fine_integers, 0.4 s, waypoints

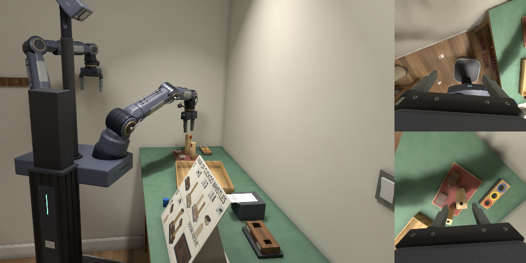R 659 -378 177, 0 0 -100, 92 -40 0, 56. L 417 156 427, 0 0 -100, 0 -100 0, 110. Base. Camera -1293 -865 671, 95 21 -24, 23 -97 4
65864,-37828,17681,-26295,-17153,13,5635,41746,15587,42694,-31410,0,22,11000,0,0,0

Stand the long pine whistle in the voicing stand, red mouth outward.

65991,-37963,12460,-26287,-17148,22,5635,41745,15593,42696,-31416,0,12,11000,16,7,1
